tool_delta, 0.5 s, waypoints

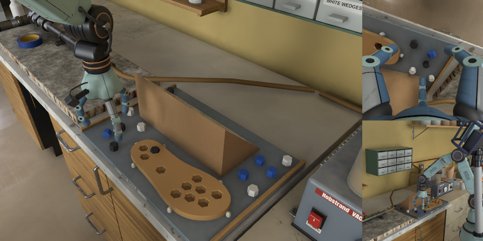R -188 476 608, 0 100 0, -48 0 88, 103, tips 0 -63 147, 50 29 146, -50 29 147. Base. Camera 554, -1 62 79, 100 2 0

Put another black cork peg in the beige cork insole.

R500504502500500532461t500516500i480488500m520489500 B500500500
